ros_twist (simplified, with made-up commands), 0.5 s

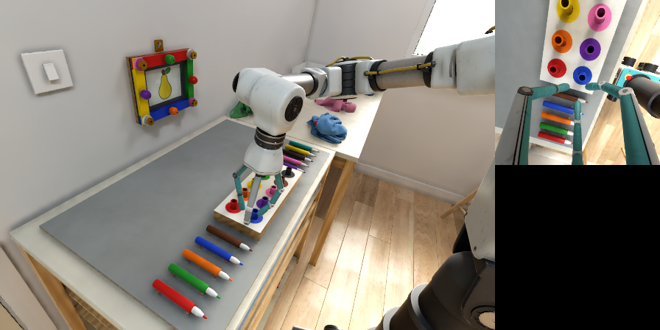R 420 -30 82, 8 3 -100, -97 25 -7, 38, tips 0 -26 199, 22 13 199, -22 13 199. Base. Camera 234 390 529, 37 -75 -56, -86 -50 9

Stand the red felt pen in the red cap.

twist: {linear: {x: 0.052, y: 0.210, z: -0.014}, angular: {x: -0.05, y: 0.06, z: 0.70}}
gripper: {position: 0.038}
thumb: {thumb_x: 0.000, thumb_y: 0.000, thumb_z: 0.000}
index: {index_x: 0.000, index_y: 0.000, index_z: 0.000}
middle: {middle_x: 0.000, middle_y: 0.000, middle_z: 0.000}
cmd_vel: {linear: {x: 0.000, y: 0.000}, angular: {z: 0.000}}
